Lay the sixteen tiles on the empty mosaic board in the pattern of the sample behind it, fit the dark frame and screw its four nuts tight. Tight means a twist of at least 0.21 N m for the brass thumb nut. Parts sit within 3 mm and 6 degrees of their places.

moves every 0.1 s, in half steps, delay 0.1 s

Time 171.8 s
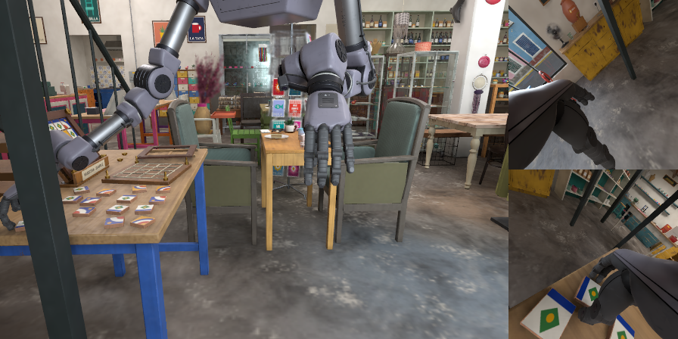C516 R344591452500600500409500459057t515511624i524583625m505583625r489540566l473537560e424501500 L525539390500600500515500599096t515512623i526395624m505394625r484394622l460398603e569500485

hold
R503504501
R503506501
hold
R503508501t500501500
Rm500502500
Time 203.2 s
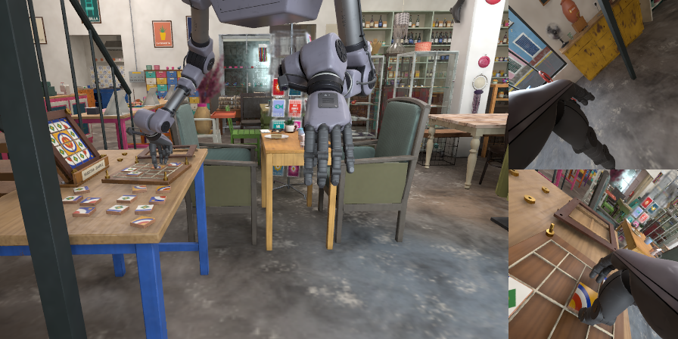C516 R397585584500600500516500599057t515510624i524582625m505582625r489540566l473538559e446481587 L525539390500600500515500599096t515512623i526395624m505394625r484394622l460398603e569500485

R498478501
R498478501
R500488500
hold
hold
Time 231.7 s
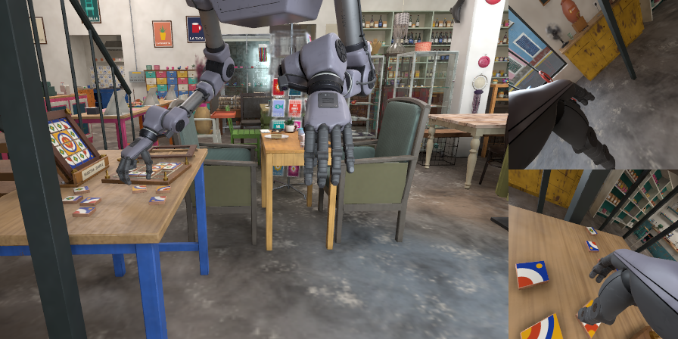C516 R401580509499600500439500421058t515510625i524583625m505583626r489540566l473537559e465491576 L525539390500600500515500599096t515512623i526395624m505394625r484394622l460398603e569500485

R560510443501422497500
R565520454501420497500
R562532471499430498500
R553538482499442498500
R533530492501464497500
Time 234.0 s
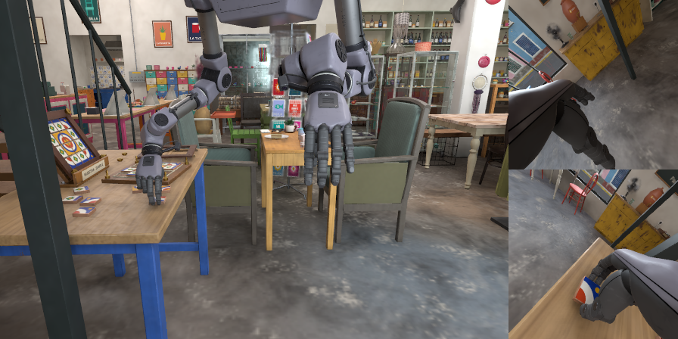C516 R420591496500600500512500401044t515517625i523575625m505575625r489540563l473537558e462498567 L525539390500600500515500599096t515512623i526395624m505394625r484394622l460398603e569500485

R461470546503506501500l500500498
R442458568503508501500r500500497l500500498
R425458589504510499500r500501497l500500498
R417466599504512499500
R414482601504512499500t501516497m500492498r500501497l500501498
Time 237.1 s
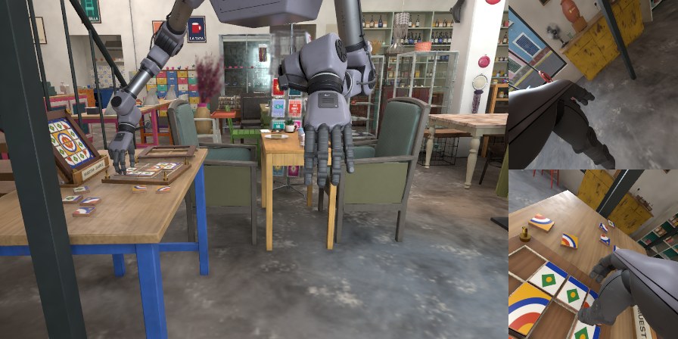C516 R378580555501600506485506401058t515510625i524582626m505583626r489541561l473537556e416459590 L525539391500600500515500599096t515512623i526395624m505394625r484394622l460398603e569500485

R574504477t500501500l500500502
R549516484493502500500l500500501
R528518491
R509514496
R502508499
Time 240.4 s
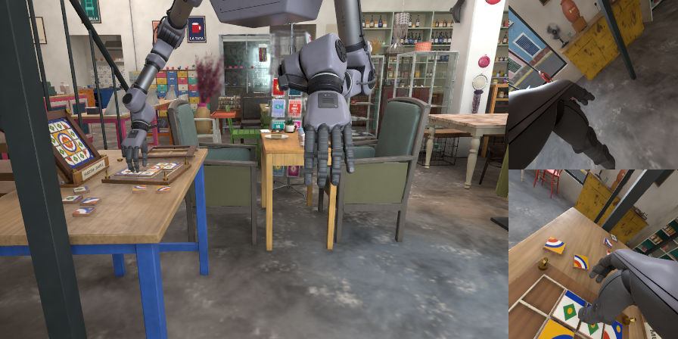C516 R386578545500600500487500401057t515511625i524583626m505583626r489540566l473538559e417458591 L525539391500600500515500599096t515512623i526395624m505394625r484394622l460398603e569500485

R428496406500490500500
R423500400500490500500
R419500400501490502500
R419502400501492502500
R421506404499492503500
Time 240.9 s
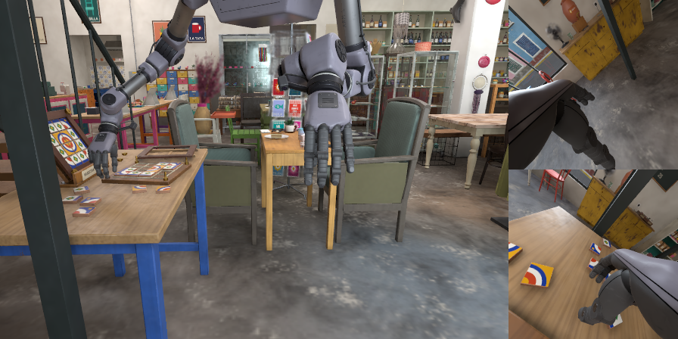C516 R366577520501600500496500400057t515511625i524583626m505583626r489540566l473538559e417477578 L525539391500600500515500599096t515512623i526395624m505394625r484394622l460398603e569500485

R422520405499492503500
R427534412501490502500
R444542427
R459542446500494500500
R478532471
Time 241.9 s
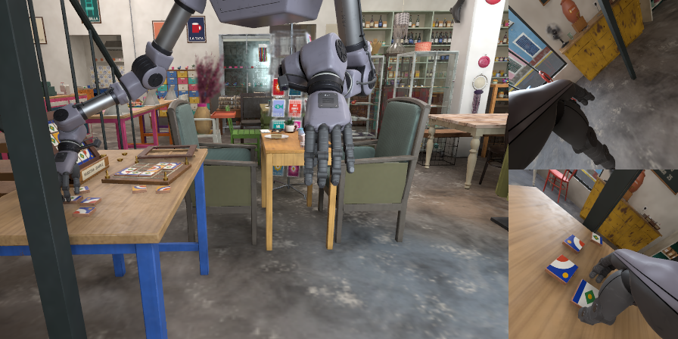C516 R349588499500600500503500400057t515511625i524583626m505583626r489540566l473538559e409494541 L525539390500600500515500599096t515512623i526395624m505394625r484394622l460398603e569500485

hold
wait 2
R498510501t500503500i500497500m500496500
R500520500t500506500i499494500m500493500
R502516499t500510500i499491500m500490500
Rt500511500i499489500m500494500
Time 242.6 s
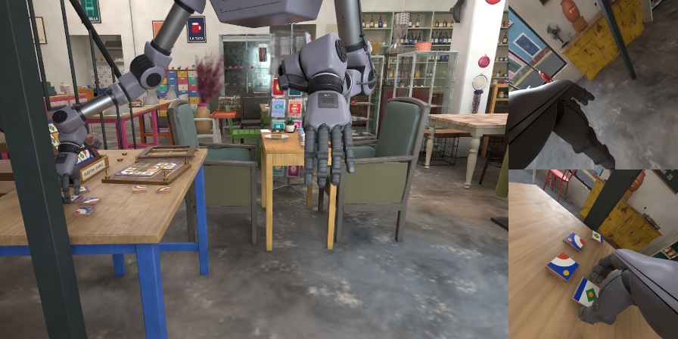C516 R349591498500600500503500400049t515514625i523579626m505578626r489540566l473538559e407493537 L525539390500600500515500599096t515512623i526395624m505394625r484394622l460398603e569500485

Rt500498500i499495500m500499500
R500502500t501503499i500498499m500497498
Rt501509498i500497499m500494498r500500498l500500498
R501500502t501517497i500495499m500493498r500500497
R504494509501508502500l500500497
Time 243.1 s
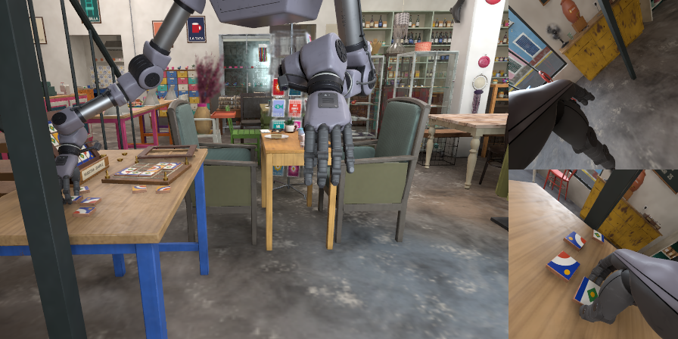C516 R349591499500600500503500400044t515516624i523575625m505575625r489540565l473538558e407494537 L525539390500600500515500599096t515512623i526395624m505394625r484394622l460398603e569500485

R509486518501520502500i499493499m500492498r500500497
R522472536503540501500i499492499r500500497l500500498
R529462548502556499500l500500498
R536464553500562500500r500500497l500500498
R536470553500566500500
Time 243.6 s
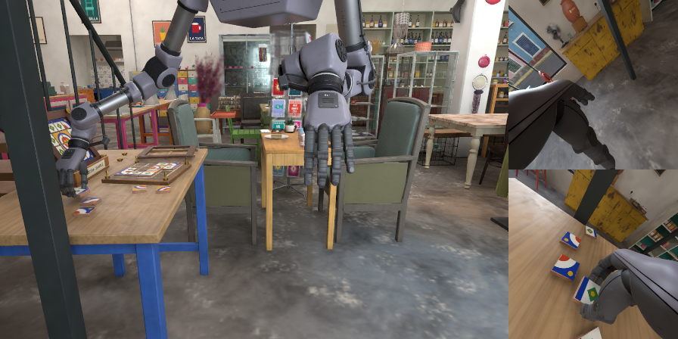C516 R354585507501600502473502404043t515517624i523575625m505575625r489540560l473538555e420492562 L525539391500600500515500599096t515512623i526395624m505394625r484394622l460398603e569500485

R534478552500566500500r500501497l500501498
R534486554500570500500
R533494557500570500500
R532498558500570500500r500501499l500501498
R528500560501570502500
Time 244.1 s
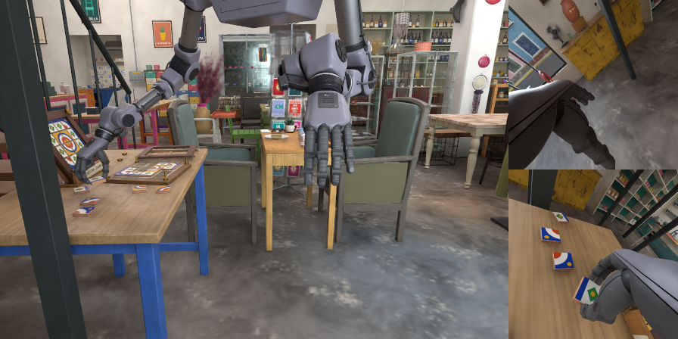C516 R362581521503600502423504436043t515517624i523575626m505575625r488541557l473539553e437488577 L525539391500600500515500599096t515512623i526395624m505394625r484394622l460398603e569500485

R528502563503574501500
R526502572502582499500t502515498r500501499l500501499
R523502578501588497500
R521500585500590500500
R518500584502590499500
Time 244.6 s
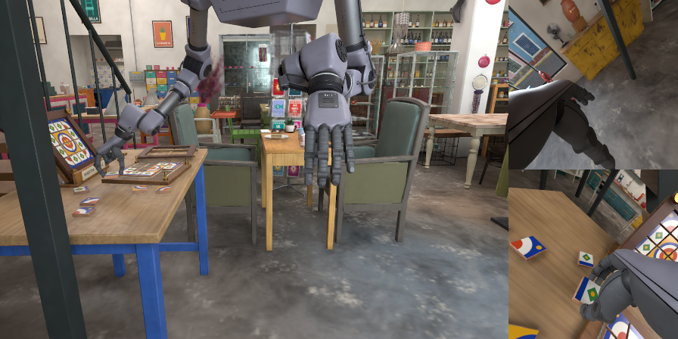C516 R369581538506600499400506501043t515517624i523575626m505575625r488543556l472540551e445486582 L525539391500600500515500599096t515512623i526395624m505394625r484394622l460398603e569500485

R513502585501592497500
R509502585501592497500
R506500588501590497500
R502500590501590497500
R499500592499592498500
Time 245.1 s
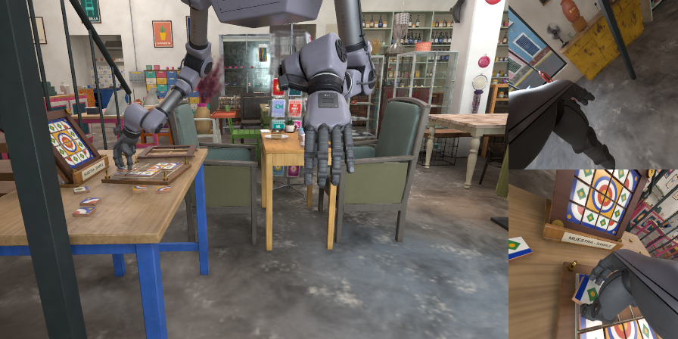C516 R372581560505600494431507572043t515517624i523575626m505575625r488543556l472540551e441483584 L525539390500600500515500599096t515512623i526395624m505394625r484394622l460398603e569500485

R498500590499592498500
R496500584498586497500
R495500578498578497500
R493504562499562498500
R496508544501544497500
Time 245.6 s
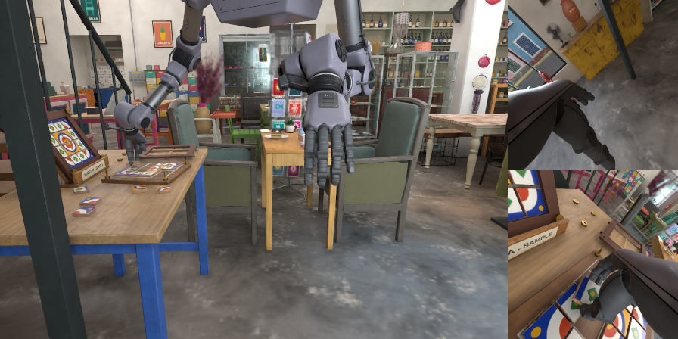C516 R371581581499599490498510599043t515517624i523575626m505575625r488543556l472540551e430478585 L525539391500600500515500599096t515512623i526395624m505394625r484394622l460398603e569500485

R499512520501524497500
R500510507
R501508502
hold
Rt500515498
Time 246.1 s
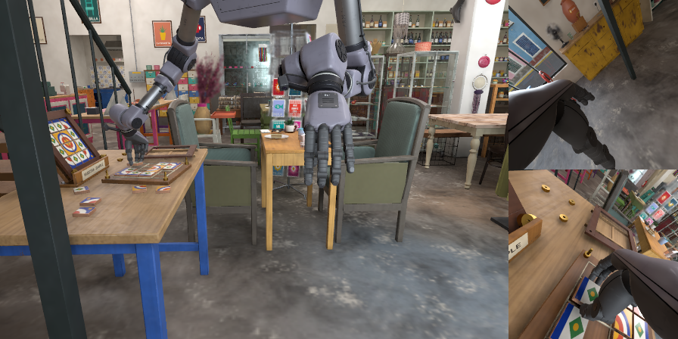C516 R371583585499599490514510599043t515517624i523575626m505575625r488543556l472540551e429480582 L525539390500600500515500599096t515512623i526395624m505394625r484394622l460398603e569500485

hold
hold
R498508501t501511499i500495499m500495499
R498516501t501503500i500499500m500498500
R500516500t501500500i500501500m500501500
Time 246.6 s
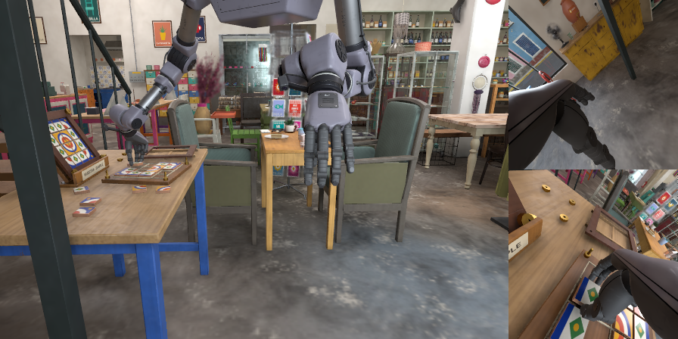C516 R371584585499600490513510599044t514516624i523575625m505575625r488543556l472540551e429481581 L525539391500600500515500599096t515512623i526395624m505394625r484394622l460398603e569500485

Rt500499500
Ri500501500m500501500
Rt500499500i500501500m500501500
R500494493t500497500i500504500m500503500
R501486480t501493500i501507500m500506500r500499503l500499503
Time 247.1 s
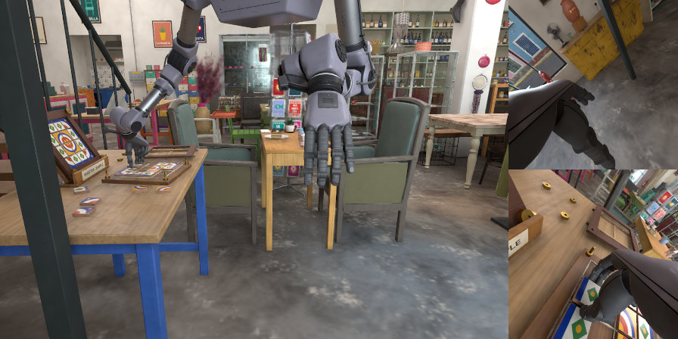C516 R371586585499599490513510599047t514515624i523577626m505577626r488543556l472540551e429482581 L525539391500600500515500599096t515512623i526395624m505394625r484394622l460398603e569500485

R499474452503498501500t501495500r500499505l501498505
R500468425503496501500t500498500i500503500r500499506l501498506
R500474396504496499500t500501500r500499506l500499505
R500486377504496499500r500499505l500499504
R498496364504496499500r500499504
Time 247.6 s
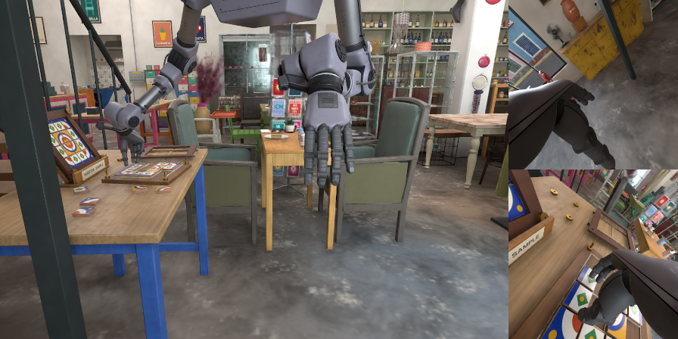C516 R371579568499600493511507599058t515510624i524583626m505583626r489541563l473538557e431487576 L525539391500600500515500599096t515512623i526395624m505394625r484394622l460398603e569500485

R498500357503494498500
R496502361503494498500
R494500357503494501500
R491502357506496501500
R489504358504496499500
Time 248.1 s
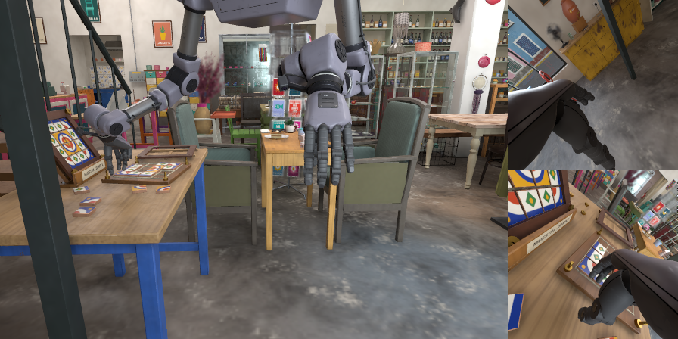C516 R370579532500600496506504600057t515511624i524583626m505583626r489540566l473537559e434504546 L525539391500600500515500599096t515512623i526395624m505394625r484394622l460398603e569500485

R487514362504496499500
R487526369503494501500
R489536387503494501500
R492538412503496501500
R494530444
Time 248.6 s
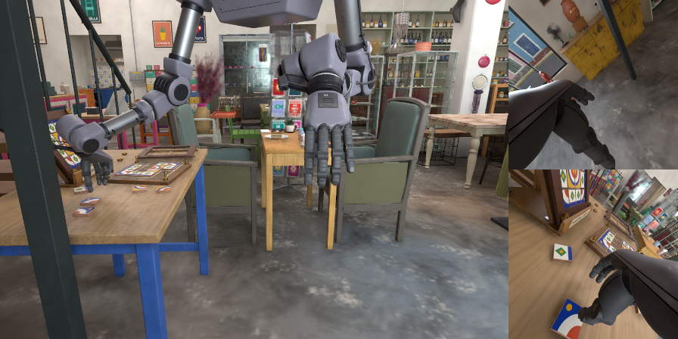C516 R367585500501600499502501600057t515511624i524583626m505583626r489540566l473537559e430506511 L525539390500600500515500599096t515512623i526395624m505394625r484394622l460398603e569500485

R497518473
R500508493
hold
hold
hold
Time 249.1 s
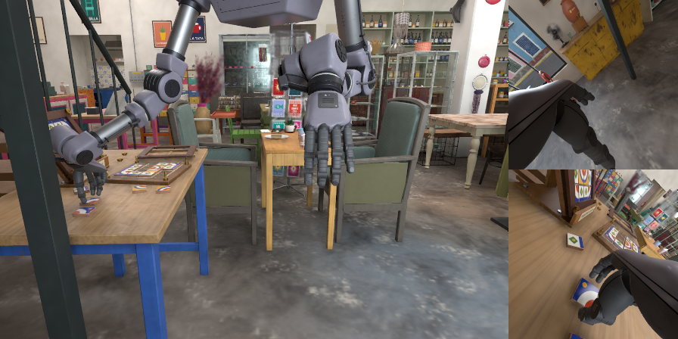C516 R366588494500600500502500600057t515511624i524583626m505583626r489540566l473537559e429505507 L525539391500600500515500599096t515512623i526395624m505394625r484394622l460398603e569500485

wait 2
R501512502t500502500i500499500m500498500
R501520502t500505500i500495500m500494500
R500516500t500509500i499492500m500491500
R499506498t500511500i499490500m500489500
Rt500509500i500495500m500494500
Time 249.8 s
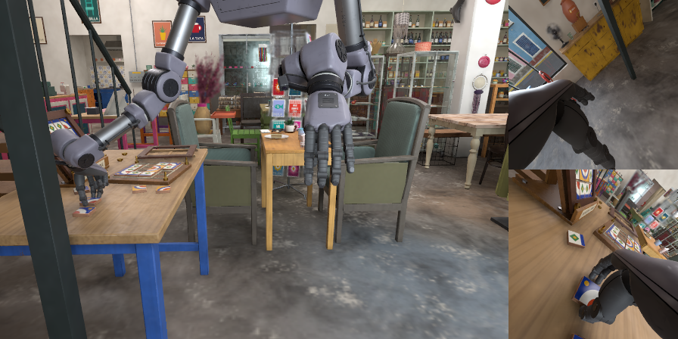C516 R366591495500600500502500600046t515516625i523577626m505577626r489540566l473537559e428504505 L525539390500600500515500599096t515512623i526395624m505394625r484394622l460398603e569500485

Rt500501499i500498499m500498499
Rt501507499i500497499m500496498r500500499l500501499
R502502503t501513498i500494499m500493498r500500497l500500497
R502494513t501516498i500493499m500493498
R502484532i499493499m500492498r500500497l500500498
R502470564498502501500t501516497i499492499r500500497l500500498
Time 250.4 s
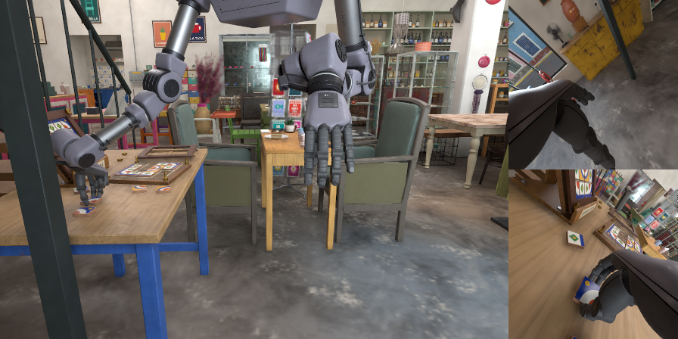C516 R367590497500600500502500600043t515517625i523575625m505575625r489540563l473537556e429505509 L525539390500600500515500599096t515512623i526395624m505394625r484394622l460398603e569500485

R505460593498504501500l500500498
R507460618497504499500r500500497l500500498
R507466630497504499500
R507480637497504499500t501515498r500501497l500501498
R508492639497504499500
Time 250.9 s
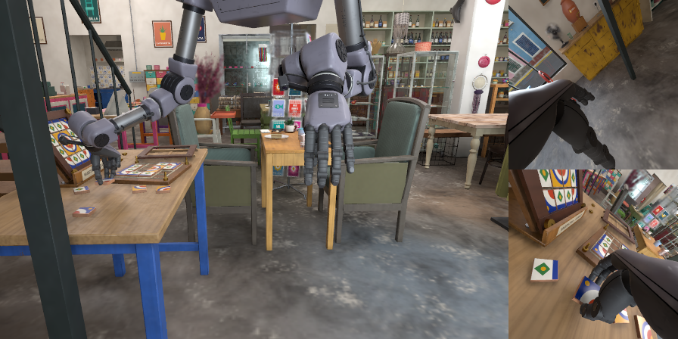C516 R368581527499600497505503600043t515517624i523575625m505575625r489541559l473538554e434505542 L525539391500600500515500599096t515512623i526395624m505394625r484394622l460398603e569500485

R507498637494504499500
R508498639496504501500r500501498l500501498
R508498639496506501500
R510498638497506499500
R507498640497504499500
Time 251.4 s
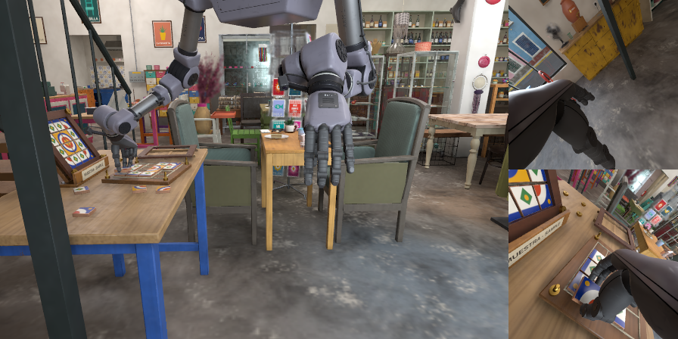C516 R371581562499600494510506599043t515517625i523575625m505575625r488542556l472539551e432490573 L525539390500600500515500599096t515512623i526395624m505394625r484394622l460398603e569500485

R506498635496504501500
R508498634496504501500
R509500621497504499500
R506504595497504499500
R504508564
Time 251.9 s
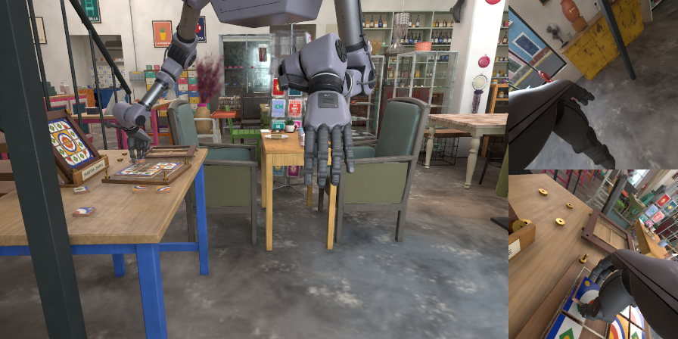C516 R372581594499600490513510599043t515517625i523575625m505575625r488542556l472539551e428474587 L525539391500600500515500599096t515512623i526395624m505394625r484394622l460398603e569500485

R502510532
R502510513
R501508502
R500504500
hold
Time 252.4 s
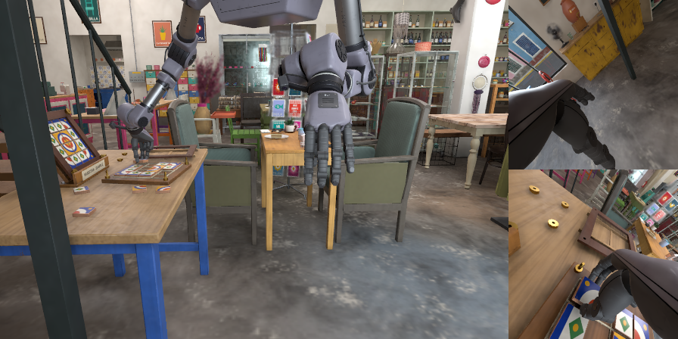C516 R373583598499600490513510599043t515517625i523575625m505575625r488542556l472539551e429475586 L525539390500600500515500599096t515512623i526395624m505394625r484394622l460398603e569500485

hold
hold
R500508500t501508499i500496499m500496499l500501500
R498516501t500499500i500499500m500499500l500499500
R500516500i500501500m500501500l500499500
Ri500501500l500499500
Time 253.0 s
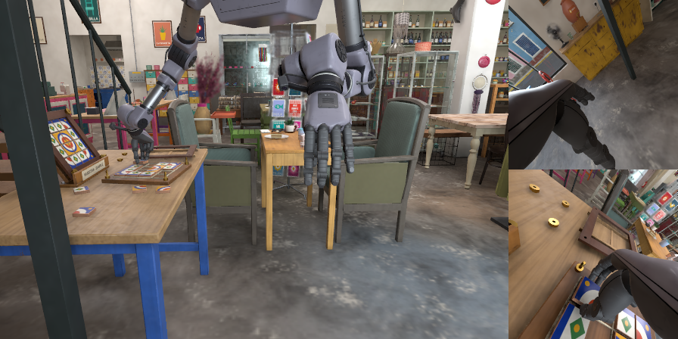C516 R372585598499600490513510599045t515515625i523575625m505575626r488542556l473539551e429478584 L525539390500600500515500599096t515512623i526395624m505394625r484394622l460398603e569500485

R500502500t500501500i500502500m500502500
Rt500499500l500501500
R499494496t500496500i500505500m500505500
R498486489500498500500t501494500i501506500m500506500r500499505l500499504
R487470470502492499500t501496500l500499506
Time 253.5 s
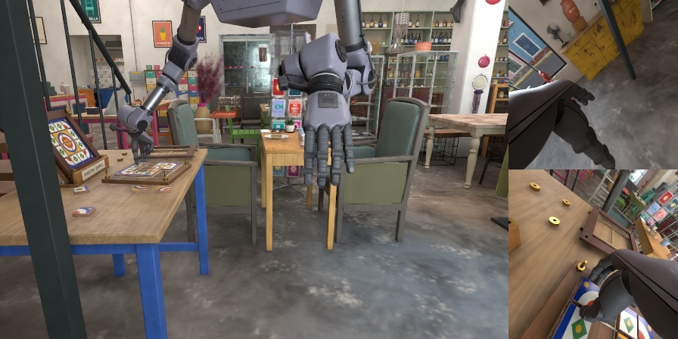C516 R372585598499599490513510599052t514512625i523579625m505579626r488542556l472539551e429477585 L525539390500600500515500599096t515512623i526395624m505394625r484394622l460398603e569500485

R479460447503486501500t500499500r500500507l500499507
R467460414503476501500t500501500r500499505
R461470391504470499500r500499505
R453482375504466499500l500500501
R452492374504466499500
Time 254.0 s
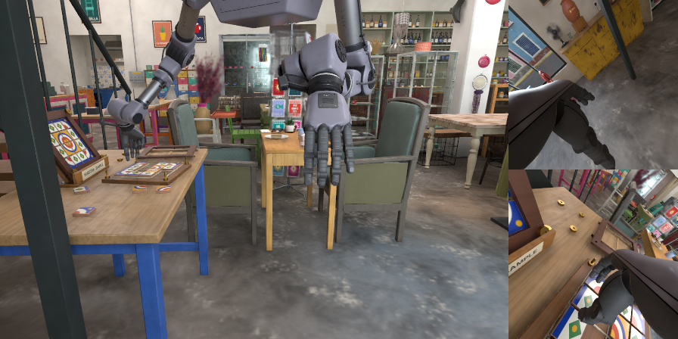C516 R365576579500600493495507600057t515510625i524583625m505583626r489540565l473538558e427479582 L525539391500600500515500599096t515512623i526395624m505394625r484394622l460398603e569500485

R453500372504466499500
R453502368504466502500
R453506368504466502500l500500501
R453512372504464502500
R456528380504466502500
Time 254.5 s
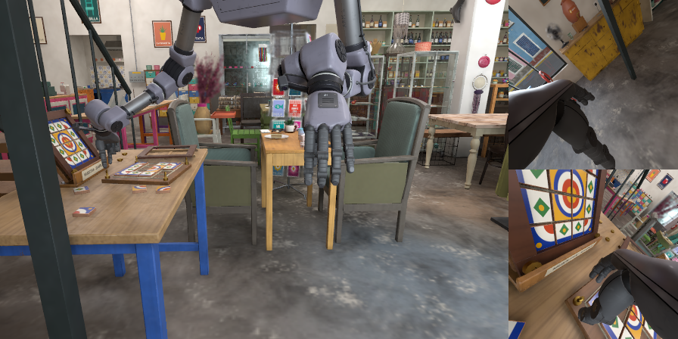C516 R353576546502600497465503594057t515511625i524583625m505583626r489540566l473538559e428497558 L525539390500600500515500599096t515512623i526395624m505394625r484394622l460398603e569500485

R459542388505470504500
R470548412502476503500
R479544440501482502500
R490534471
R495520489499498503500
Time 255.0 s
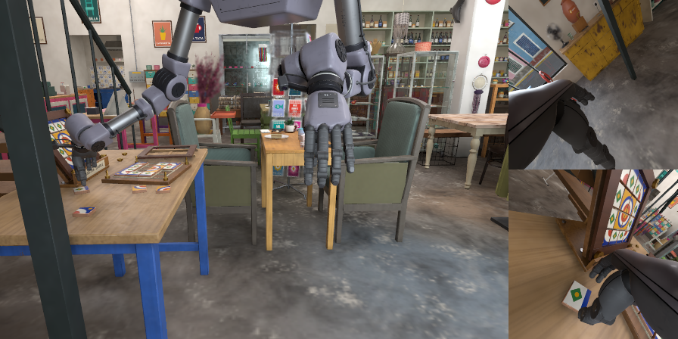C516 R345586523501600500445500584057t515511625i524583625m505583626r489540566l473538560e425504534 L525539391500600500515500599096t515512623i526395624m505394625r484394622l460398603e569500485

R500510500499500503500
hold
hold
hold
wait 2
R498510501t500502500i500498500m500498500
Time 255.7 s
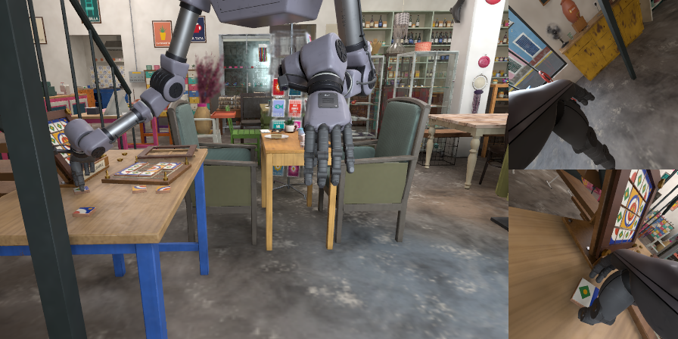C516 R344588523500600500445500583057t515511625i524583625m505583626r489540566l473538560e426504533 L525539391500600500515500599096t515512623i526395624m505394625r484394622l460398603e569500485

R500520500t500505500i500495500m500495500
R502516499t500508500i499492500m500491500
Rt500510500i499490500m500489500
Rt500510500i500495500m500494500
R498500501t500502499i500499499m500499499
